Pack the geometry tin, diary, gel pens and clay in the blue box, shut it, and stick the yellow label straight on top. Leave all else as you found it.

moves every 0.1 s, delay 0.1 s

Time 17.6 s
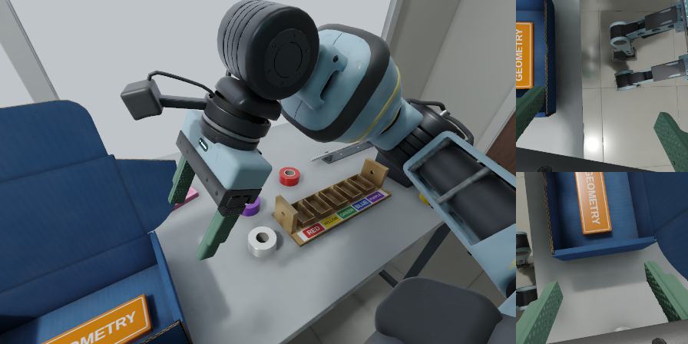C536 R483559302457589485441485580083e569547337 L444544232540591513531500405110e380541179 E464536

R510509556500494499500
R492513555499495498500e496505501
R478516552498495497500
R467517547497495496500
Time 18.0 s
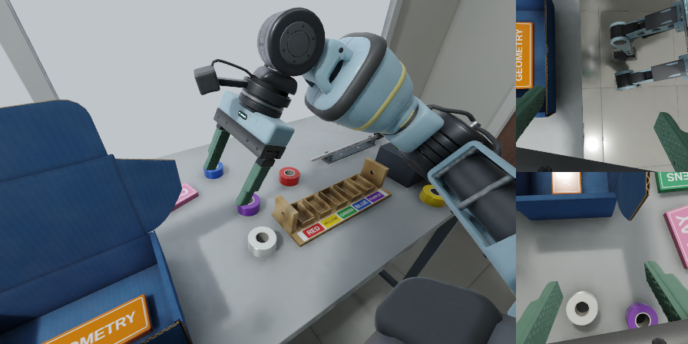C536 R487562325459590482434485574083e577550336 L444543232540591513531500405110e380541179 E464536

R461518542497496496500
R458518536498497497500
R458519531497498497500
R460521526497498497500
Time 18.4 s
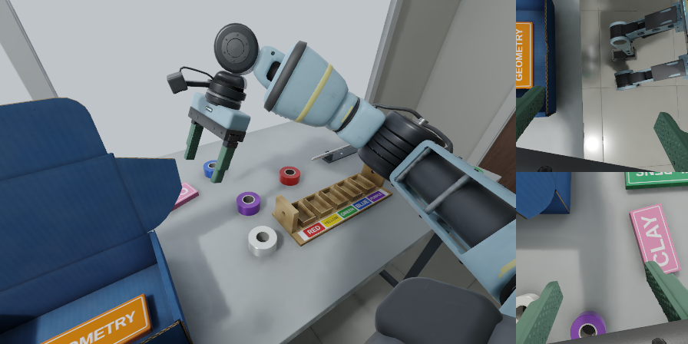C536 R471568344466590474429493570083e558550337 L444543232540591513531500405110e380540179 E464536

R463524522498498497500e450493489
R470523516499498498500e458492489
R481520509500499498500e472498491
R490516504500500499500
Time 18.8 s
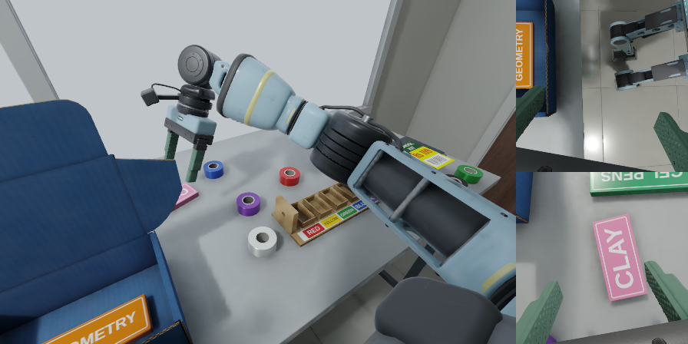C536 R456578353471590469426499567083e537548332 L444544232540591513531500405110e380541179 E464536

hold
R499502500
hold
hold
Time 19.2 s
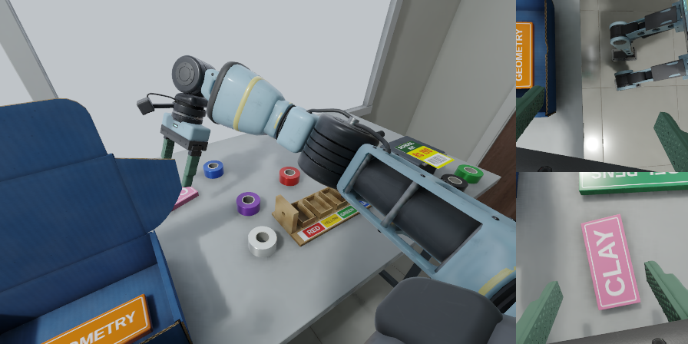C536 R454582354472591469426500567083e533549331 L444543232540591513531500405110e380540179 E464536

R497508501500500500492
R495517502
R495527502500499500500
R496531502
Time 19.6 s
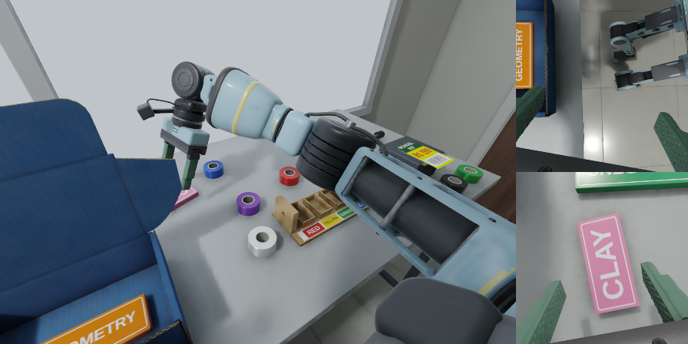C536 R452586355472591469426500567075e532551330 L444543232540591513531500405110e380540179 E464536

R497527501
R498517500
R500508500
hold
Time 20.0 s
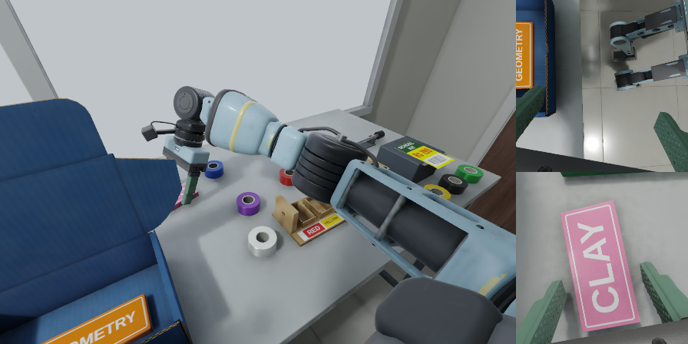C536 R451597355472590468425500566075e530556329 L444543232540591513531500405110e380540179 E464536

hold
R500500500500500499478
hold
hold
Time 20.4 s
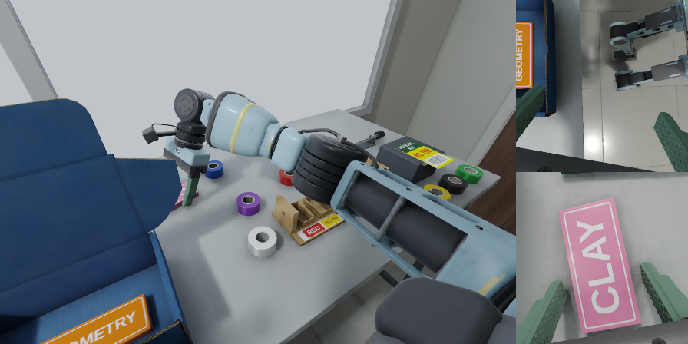C536 R451597355472591468425500566072e530556329 L444543232540591513531500405110e380540179 E464536

hold
hold
hold
R500492500500500501496
R500484500
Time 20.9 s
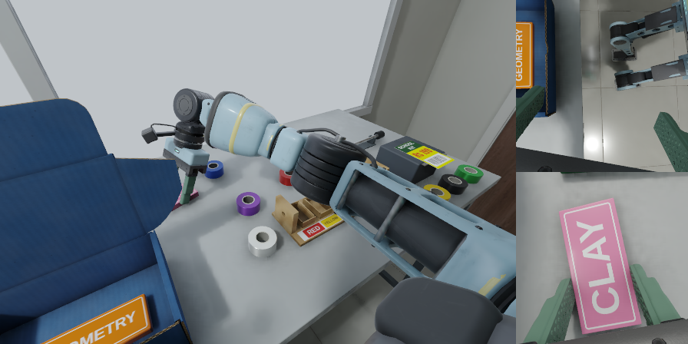C536 R451597355472591468425500566055e530556329 L444543232540591513531500405110e380540179 E464536

R502477502
R505474503500500502500
R517472507499500504500
R530473511499501507500e539496513
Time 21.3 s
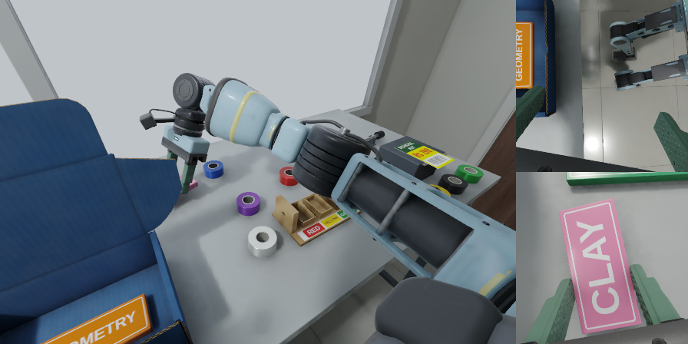C536 R452588356471590469425499566055e531552330 L444543232540591513531500405110e380540179 E464536

R541473507499502508500
R548473499499502508500
R549475489499503508500
R548477479498503507500
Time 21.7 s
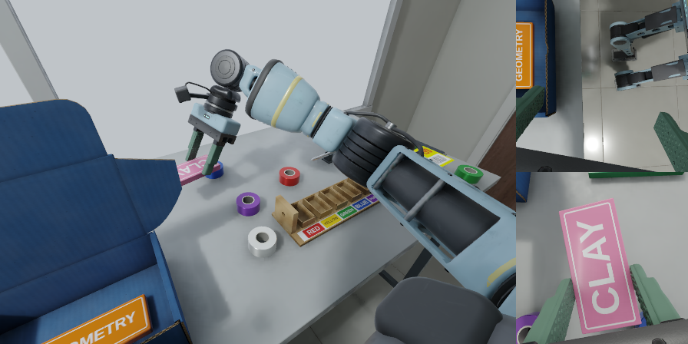C536 R469577359460586469427491568055e553553336 L444543232540591513531500405110e380541179 E464536

R545480470498503505500e560505496
R540483463498503504500e557500492
R534486456498503504500
R529488451498503503500
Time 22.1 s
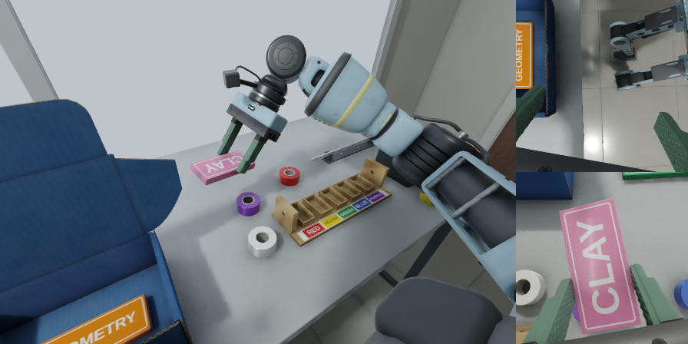C536 R489568347451582470432486572055e580555335 L444543232540591513531500405110e380541179 E464536

R522491447498504501500
R514493445499504500500
R504495443499503500500
R496497442498503499500e501494500
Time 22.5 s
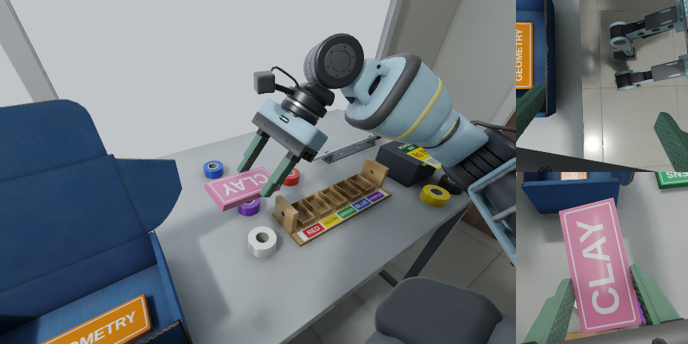C536 R500564324447580472437486577055e597554330 L444544232540591513531500405110e380541179 E464536

R485499444498504497500
R475500447498504496500
R466502453499503496500
R459503460499503495500
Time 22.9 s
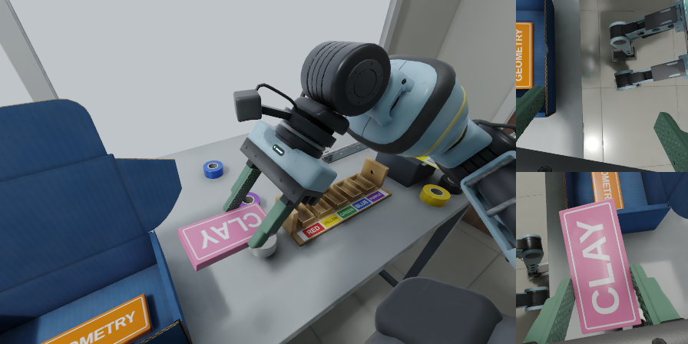C536 R495563300449582474441489580055e590552333 L444543232540591513531500405110e380541179 E464536

R453505467499503494500e428491510
R449506475500503494500e429490503
R447508483500503495500e436492497
R445511489500503495500
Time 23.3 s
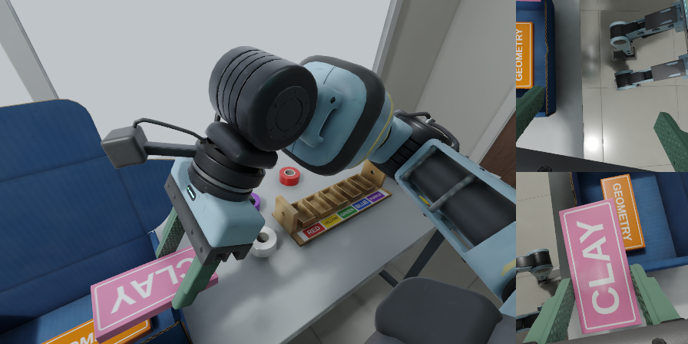C536 R475565284456586476444495583055e559549337 L444543232540591513531500405110e380540179 E464536

R448516496500502495500
R454521500500501495500
R468529503500501496500
R482536503
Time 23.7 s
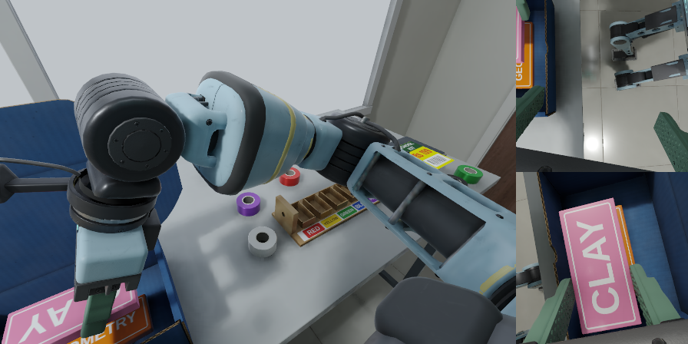C536 R453572281463590477446499584055e536549332 L444544232540591513531500405110e380541179 E464536

R492538503500500500500
R498536502
R500527501
R501516500
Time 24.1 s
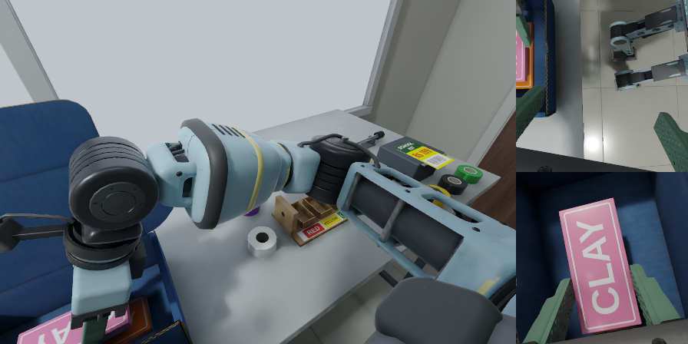C536 R448588281464591477447500585055e533558330 L444544232540591513531500405110e380541179 E464536

R501507501
R500503500500500500515
R500500500
hold
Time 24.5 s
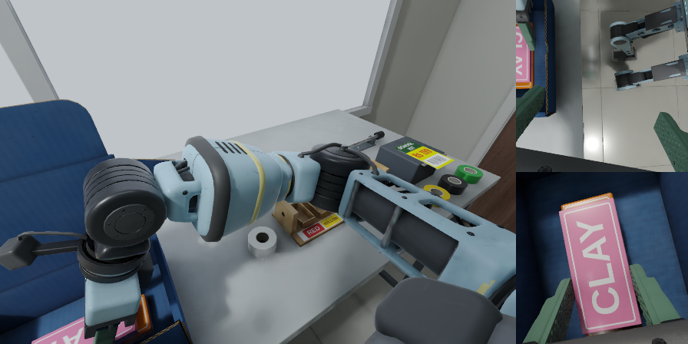C536 R448593281464590477447500585059e534561330 L444544232540591513531500405110e380541179 E464536

hold
hold
hold
R500492500e499491501
R500482500500501499500
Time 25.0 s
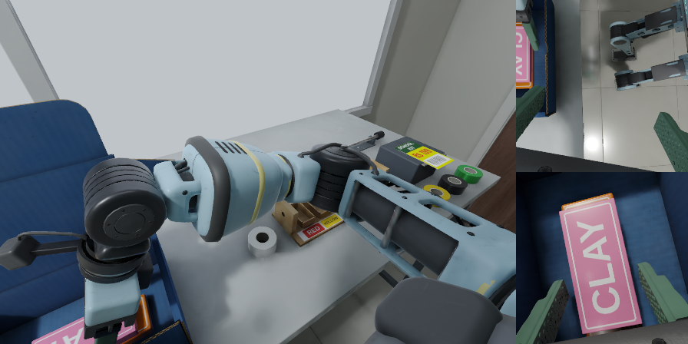C536 R448593281464590477447500585070e534561330 L444544232540591513531500405110e380541179 E464536

R503468500500505498500
R508455500499509498500
R517449502498515497500
R526450505498520495500
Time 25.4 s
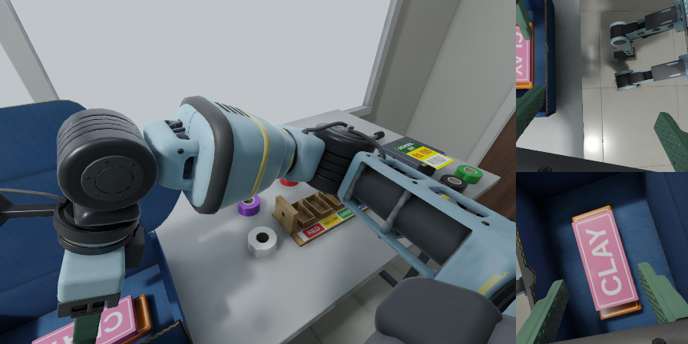C536 R451577282464591480456502590070e533552331 L444544232540591513531500405110e380541179 E464536

R535457512497525493500e520466506
R542466519496529493500
R546478528496532492500
R547489535495533491500
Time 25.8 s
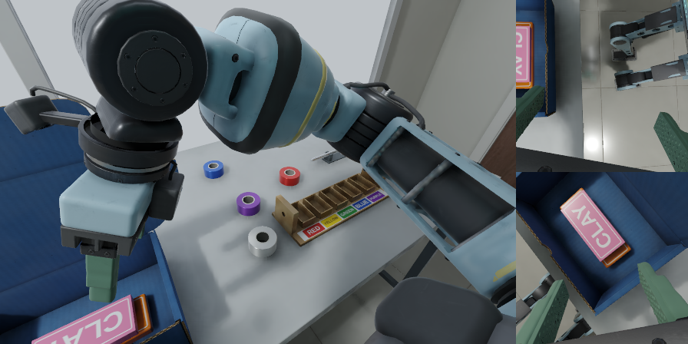C536 R467559289467594490495509600070e542538334 L444543232540591513531500405110e380541179 E464536

R544499542495533490500
R539506547495533490500
R531509552495532489500e532500501
R523510555496531488500e524492499
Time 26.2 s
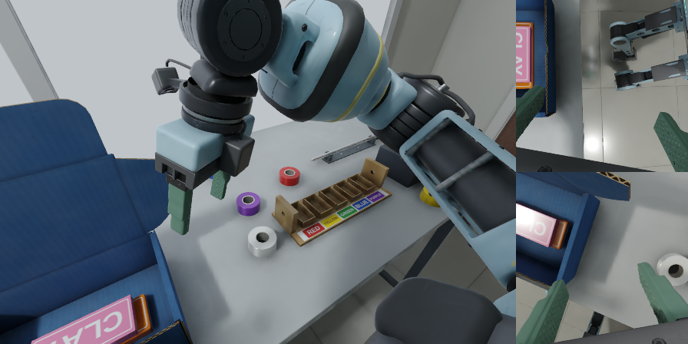C536 R485559308478598498546512588070e560536336 L444543232540591513531500405110e380541179 E464536

R512506557497530489500e512486498 Le500499499
R503503558498527490500e498482497
R495499554499522491500e486482497
R490495548500516493500e479480496
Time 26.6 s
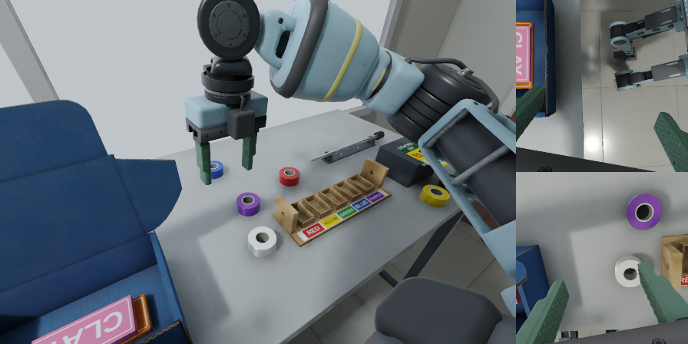C536 R488561333494600499580505560070e566531336 L444544232540591513531500405110e380540179 E464536

R489494534501510496500e480483496
R492496521501506498500e486490497
R495499510e491497499
hold
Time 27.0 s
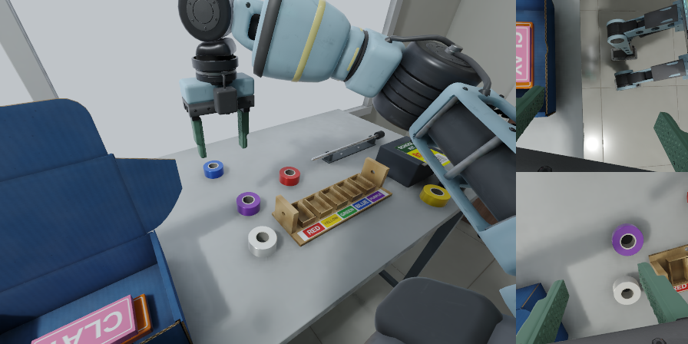C536 R485559347500600499588500547070e559525334 L444543232540591513531500405110e380540179 E464536

hold
hold
B504500502
R500500500 B516502509
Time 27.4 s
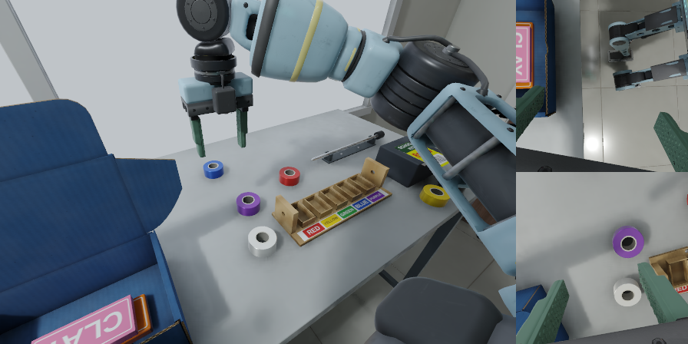C536 R484559347500600500588500547070e558525334 L444543232540591513531500405110e380540179 E464536

B531504518
B544506526
B551507530
B550507529
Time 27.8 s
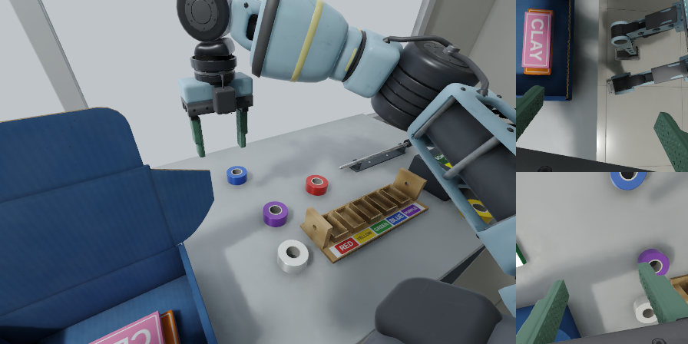C536 R484559347500600500588500547070e562525331 L444543232540591513531500405110e382540179 E464536

B542506524
B529504517
B514501509
hold
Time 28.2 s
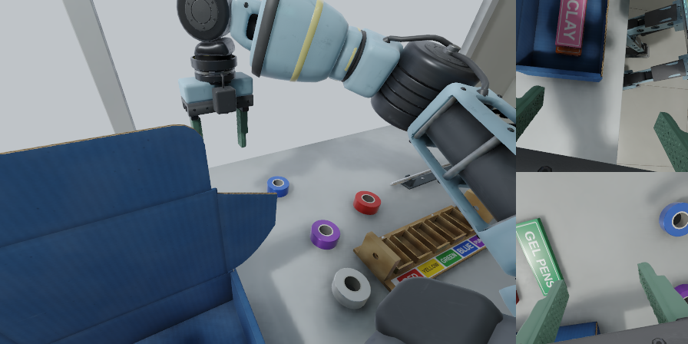C536 R484559347500600500588500547070e560525333 L444544232540591513531500405110e381540179 E464536

hold
R501499499
hold
hold
